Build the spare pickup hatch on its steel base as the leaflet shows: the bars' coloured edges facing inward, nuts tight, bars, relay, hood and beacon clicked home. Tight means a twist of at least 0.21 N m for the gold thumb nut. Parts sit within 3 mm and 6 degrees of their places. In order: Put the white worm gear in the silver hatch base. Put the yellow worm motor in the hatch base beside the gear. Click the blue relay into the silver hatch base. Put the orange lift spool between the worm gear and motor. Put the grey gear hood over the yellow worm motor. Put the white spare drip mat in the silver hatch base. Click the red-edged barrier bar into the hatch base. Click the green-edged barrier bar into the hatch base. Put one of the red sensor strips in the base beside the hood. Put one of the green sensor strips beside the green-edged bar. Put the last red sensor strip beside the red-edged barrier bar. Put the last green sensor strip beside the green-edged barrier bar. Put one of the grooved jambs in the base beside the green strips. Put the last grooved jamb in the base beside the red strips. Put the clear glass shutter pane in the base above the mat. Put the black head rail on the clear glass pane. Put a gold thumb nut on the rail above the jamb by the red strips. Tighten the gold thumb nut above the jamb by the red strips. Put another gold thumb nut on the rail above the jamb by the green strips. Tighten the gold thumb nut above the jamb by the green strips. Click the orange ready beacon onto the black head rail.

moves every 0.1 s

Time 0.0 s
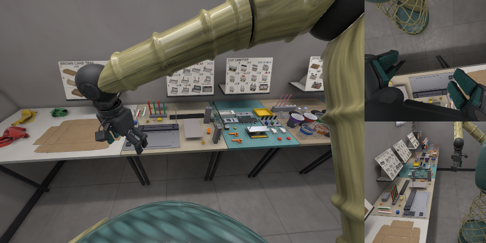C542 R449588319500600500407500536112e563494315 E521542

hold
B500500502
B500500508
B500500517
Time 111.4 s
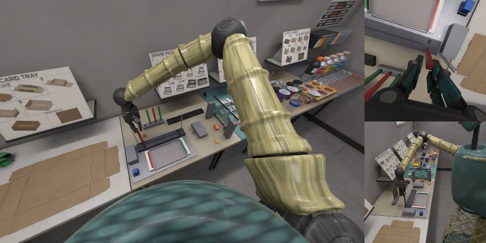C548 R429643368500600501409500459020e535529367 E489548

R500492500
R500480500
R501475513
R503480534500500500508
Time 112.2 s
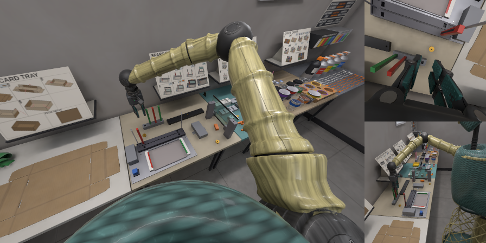C548 R432634394500600500409500459028e541533369 E489548

R505500552
R504502539
R502502524
hold
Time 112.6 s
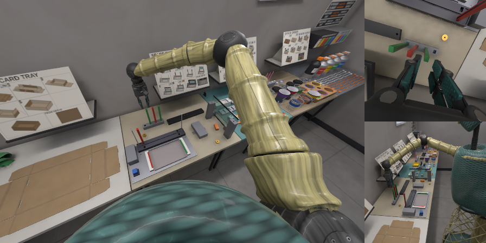C548 R434634412500600500409500459028e540538371 E489548

hold
hold
R500501500
R500510501
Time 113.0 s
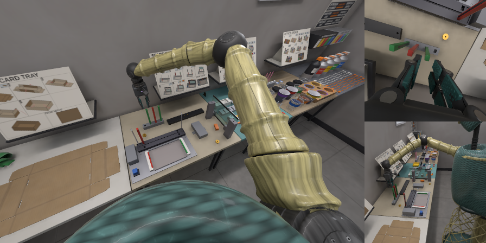C548 R434634413500600501409500459028e539538371 E489548

R499518500
R498519499
R499515500
R500514500
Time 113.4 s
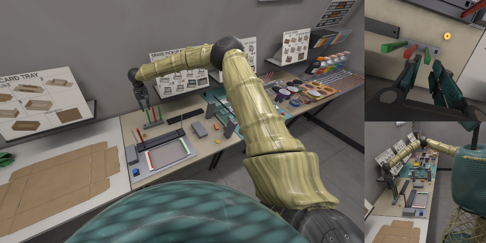C548 R433642413500600501409500459028e538542372 E489548

R501512499
R500507499
R500502500
hold
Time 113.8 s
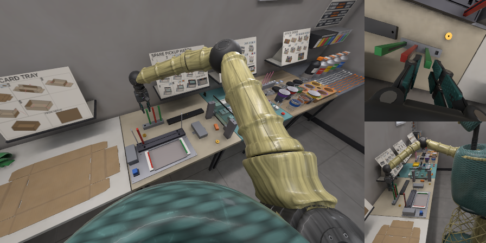C548 R434645413500600501409500459028e538544372 E489548

R500499500500500499472
hold
hold
hold
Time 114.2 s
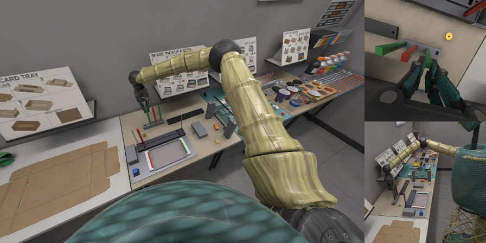C548 R434645413501600501409501459011e537544372 E489548

R500498499
R500488500
R500476500
R500471499
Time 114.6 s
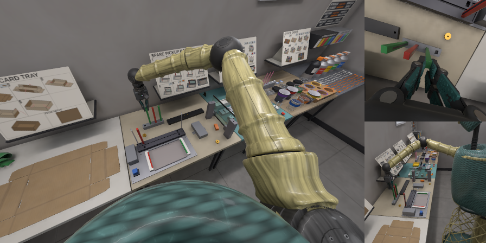C548 R434640413501600501409501459011e538541372 E489548

R500474499e503485496
R500484500e501490497
Re501497499
hold
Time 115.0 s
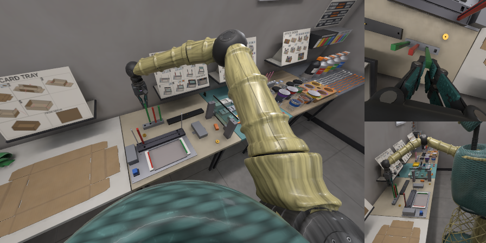C548 R434633413501600501409501459011e539537371 E489548

R499500500
R501499497
R508498487
R516498475
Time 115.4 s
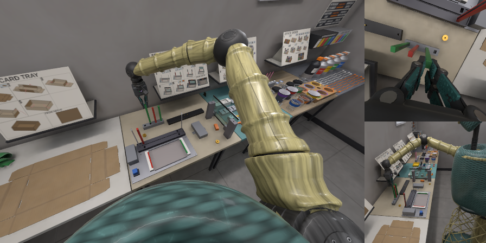C548 R435633410501600501409501459011e541536370 E489548

R526498463
R535498458e537480494
R543499461e543480492
R549500468e548486492
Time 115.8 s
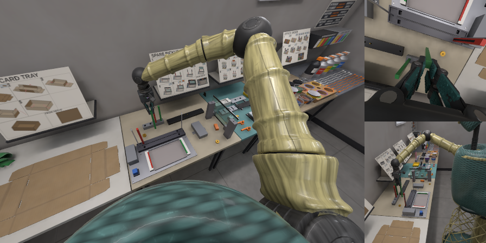C548 R450632394500600502409501459011e557528368 E489548

R554500482e552491491
R558500496e553495490
R558500508e552501490
R554503514e548504490
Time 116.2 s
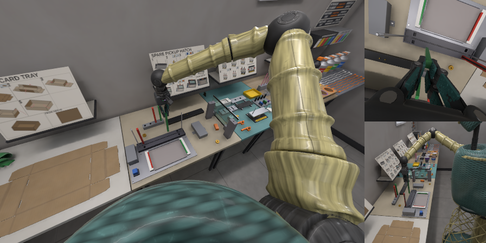C548 R474632390500600501409500459011e580525364 E489548

R541508514e534506493
R527510510e520506496
R512508505
hold
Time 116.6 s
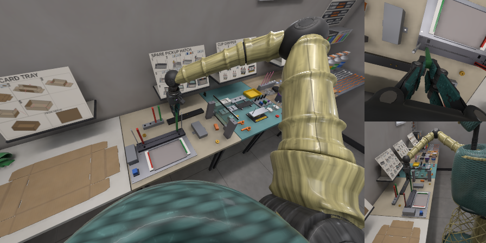C548 R487636395500600500409500459011e590528362 E489548

R500499500
R500499500
hold
hold
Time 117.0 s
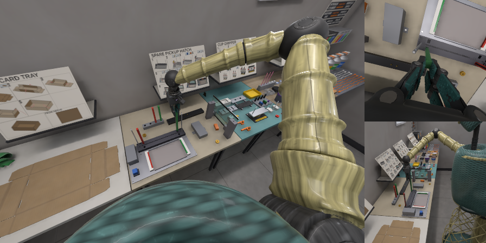C548 R487636395501600501409501459011e590528362 E489548

R499501500
R500503500
R500505500
R500505500
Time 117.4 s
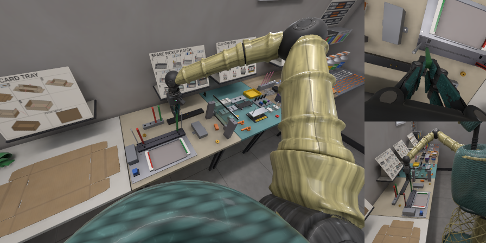C548 R487637395501600501409501459011e590529362 E489548

R500505500
R500505499
R499505499
R499506500
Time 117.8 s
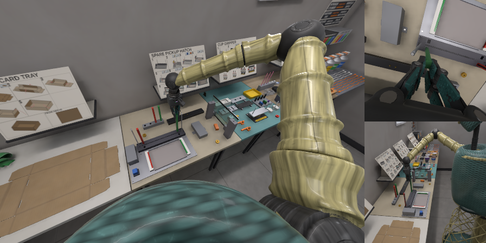C548 R487640395501600501409501459011e590530363 E489548

R500506500
R500505500
R500504500
R500505499
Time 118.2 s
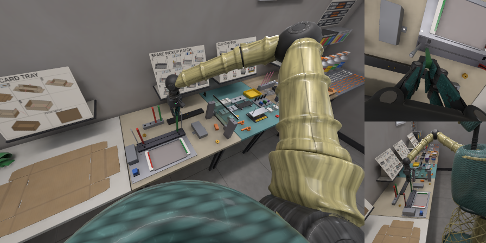C548 R487642395501600500409501459011e589531363 E489548

R500505499
R499505500
R499504500
R500500500
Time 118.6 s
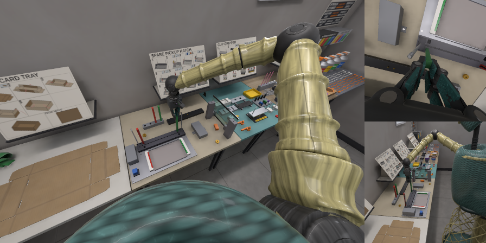C548 R487643395501600500409501459011e588532364 E489548

hold
R500500500
hold
hold
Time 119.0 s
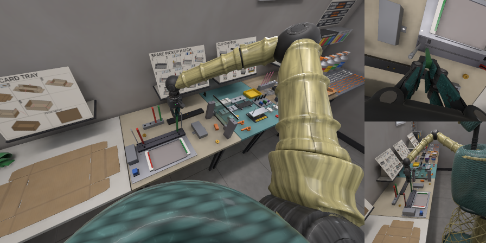C548 R487643395501600501409501459011e589531364 E489548

hold
R500500500500500500510
R500500500500500501509
hold
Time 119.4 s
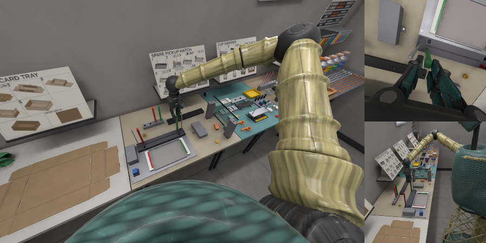C548 R487643395501600501409501459020e589532363 E489548

hold
R499496500
R499485500500502500500
R497477501500509500500
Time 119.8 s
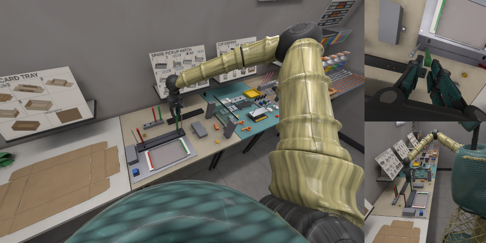C548 R487641395500600501408500460020e590530363 E489548

R489478503500525500500
R481486506500539500500
R477493508500545500500
R477497508500547500508
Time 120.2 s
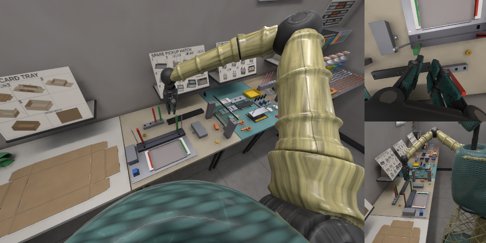C548 R480634397500600501401500510020e582524363 E489548

R479498507500548500500
R481498506500548500500e470486500
R481499507501548500500e470484498
R481500507501548501500e471486498
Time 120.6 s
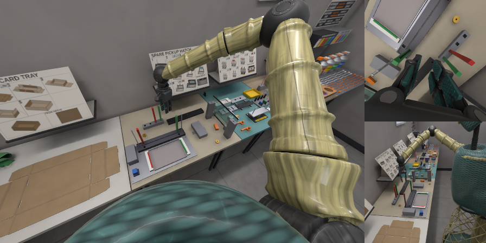C548 R471633401501600501434500575028e569518363 E489548

R481500506500548501500e471487497
R482499507500548500500
R482500506501547500500
R480500506501548500500
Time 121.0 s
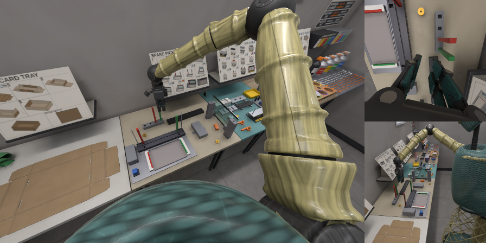C548 R463633404501600500501500600028e555513361 E489548

R479500507501548501500e466487493
R480500508500548501500e464488492
R478499508500548500500
R477500508501544500500
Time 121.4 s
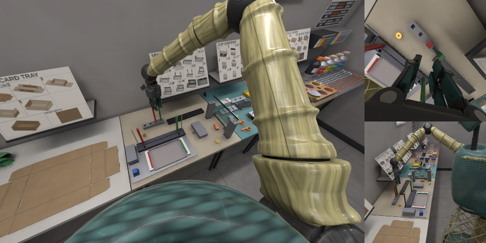C548 R454633407501600500568500573028e539508358 E489548

R480501507501535500500
R486501505500524500500
R493500502500512500500
hold
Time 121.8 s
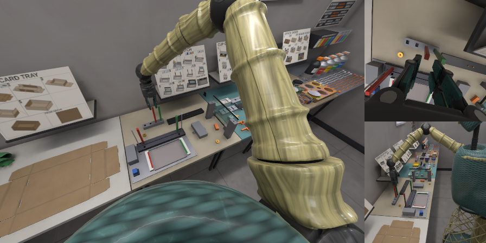C548 R447634409501600500591499542028e530508356 E489548

R500500500501500501500
hold
R500500500500500500500
R500503500
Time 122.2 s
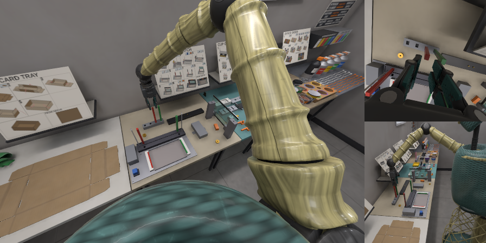C548 R447634409500600500591500542028e530507356 E489548

R499511501
R499518501499500500500
R499518500
R500516500
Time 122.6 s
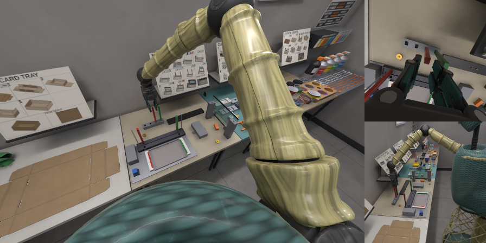C548 R447640410500600499591500542028e529512358 E489548

R500513499e494505502
R499511499
R499506499
hold
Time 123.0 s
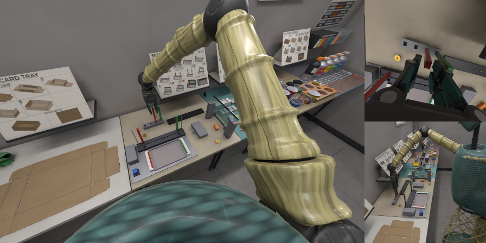C548 R447645410500600499591500542028e527514359 E489548

hold
R500500499500499500472
hold
R500500500500500500500
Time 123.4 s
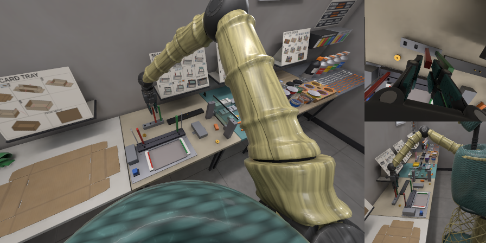C548 R447645410500600499591500542014e527514359 E489548

hold
hold
hold
R499496500
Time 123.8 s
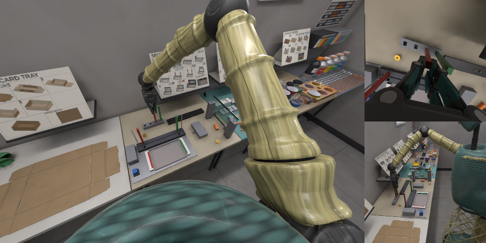C548 R447645410500600499591500542011e527514359 E489548

R499485500
R500474500
R500471499
R500475499
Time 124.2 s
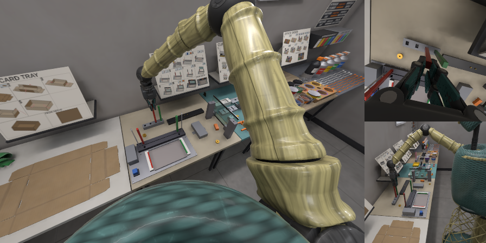C548 R447637410500600499591500542011e530509357 E489548

R500487500
hold
R500500501
hold
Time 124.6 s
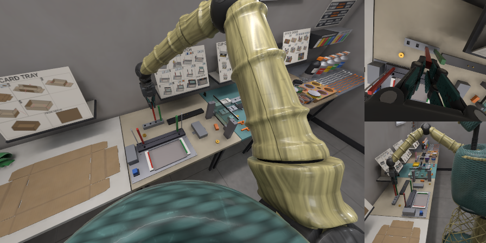C548 R447633410500600499591500542011e531508356 E489548

hold
hold
hold
R500499499
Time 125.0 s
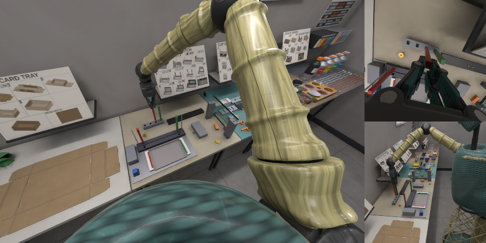C548 R447633410500600499591500542011e531508357 E489548

R500499499
hold
hold
R507499486e503488493
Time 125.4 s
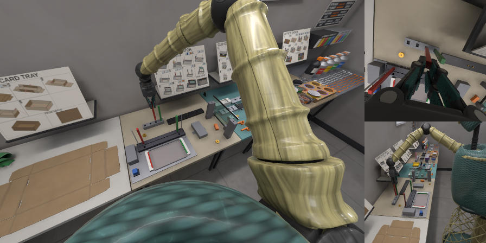C548 R447632410500600499591500542011e531508357 E489548

R514498471
R520497456
R521498447
R513500443e502471478
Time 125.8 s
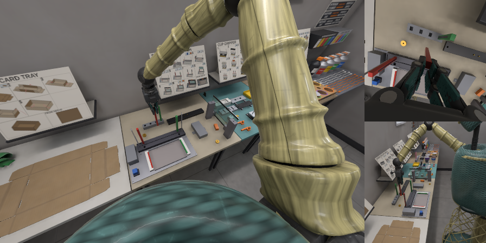C548 R454632392500600500591500542011e535496350 E489548

R503500441
R487499442
R474500445499501499500
R465502452
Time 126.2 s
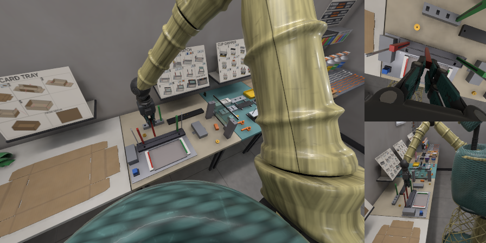C548 R450632367500600500591500542011e527487340 E489548

R461504458e460496485
R468508470
R478511481
R490508491
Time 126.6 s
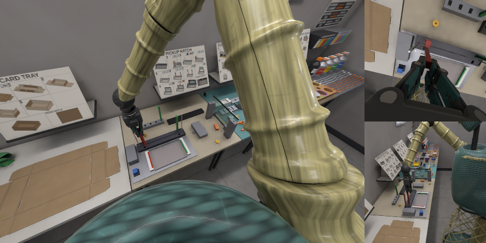C548 R437635353501600500591499541011e513487336 E489548

R498503498
R500500500
hold
hold
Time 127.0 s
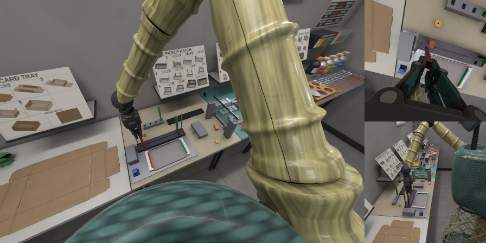C548 R436636352500600499591500541011e512487336 E489548

hold
hold
R500500500
hold
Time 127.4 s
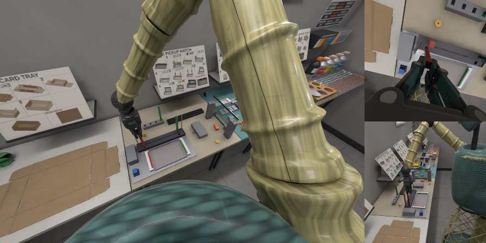C548 R436636353500600499591500541011e512488336 E489548

hold
R499501500
R499503500
R499505500
R499505500
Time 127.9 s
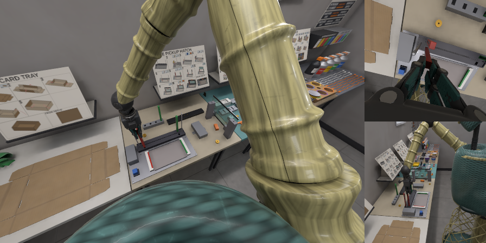C548 R435637353500600499591500541011e511488336 E489548

R500505500
R500505500
R500505500
R500505500
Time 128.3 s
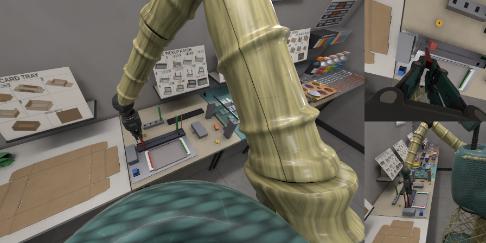C548 R435640353501600499591500541011e509490337 E489548

R500505500
R500505500
R500505500
R500505499
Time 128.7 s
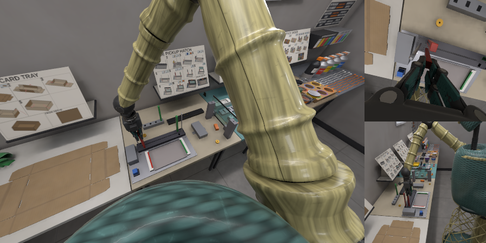C548 R435642353500600499591500541011e508491337 E489548

R500505499e502505505
R500505499e505508508
R500504500e505507508
Re503503504
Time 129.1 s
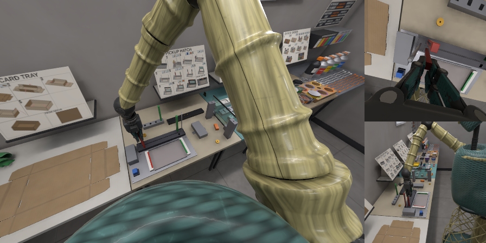C548 R435644353501600499591500541011e509493340 E489548

hold
hold
hold
hold
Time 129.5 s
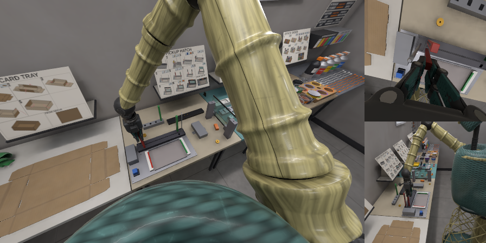C548 R435644353501600500591500541011e509493340 E489548

R500500500500500500510
R500500500500500500509
hold
hold
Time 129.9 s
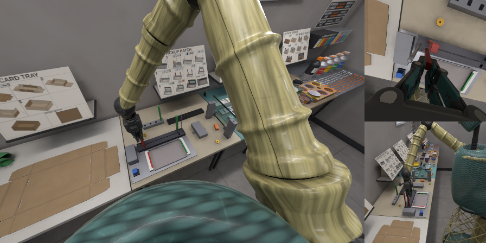C548 R435644353501600499591500541012e509493340 E489548

hold
hold
R500495500
R500482500
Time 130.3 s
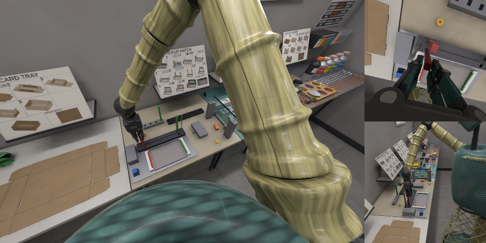C548 R435643353501600499591500541020e510493340 E489548

R503473508
R510475528
R516483548500500500508
R520493560e532514521
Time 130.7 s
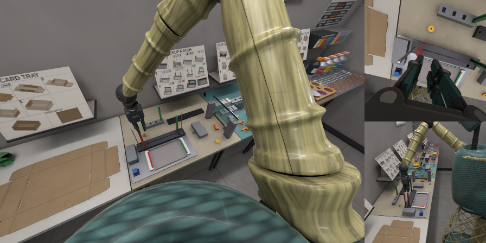C548 R439633365500600500591500541021e522492343 E489548

R521499564e529518522
R521500563e526520522
R522499563e524521520
R522500564501499500500e521522518
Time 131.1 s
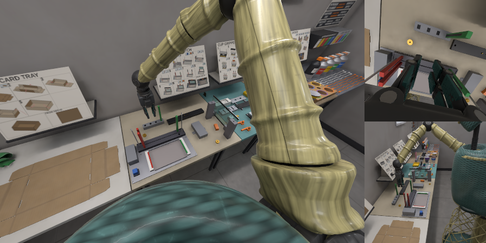C548 R449633392501600499591500541028e534501353 E489548

R520501560e517523517
R516502548e512519513
R510502531e506512508
R504500513e502504503
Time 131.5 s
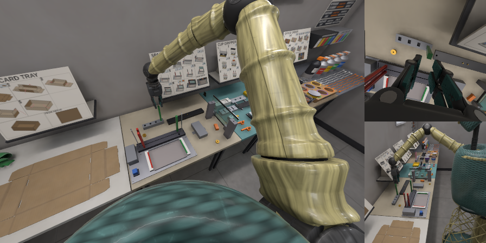C548 R456634413500600499591500542028e540510359 E489548

R500499502501500500500e499500500
Re499499499
hold
R499504500
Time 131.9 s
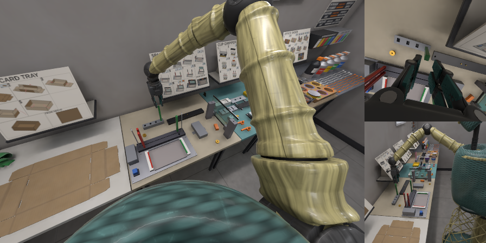C548 R457634414500600500591500542028e540510359 E489548

R499513499
R500519499
R500518499
R500515500
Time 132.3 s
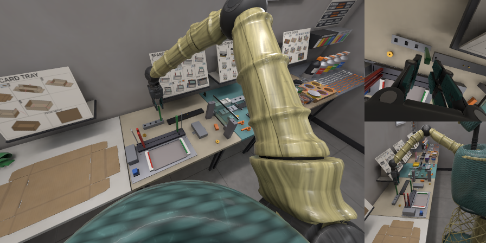C548 R457641414500600500591500542028e539513361 E489548

R500514499
R500511499
R500505500
hold
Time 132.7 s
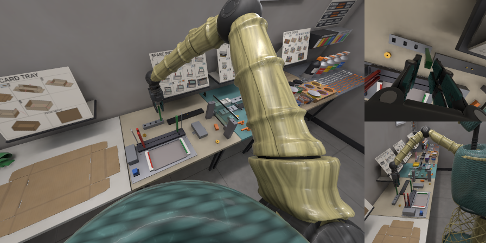C548 R457645414501600500591500542028e538516362 E489548

R500500500500500501472
hold
R500500500500500500500
hold
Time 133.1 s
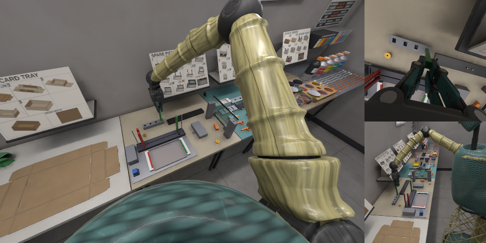C548 R457645414500600500591500542011e538516362 E489548

R499499500
R500489500
R500478500e502486493
R500471499
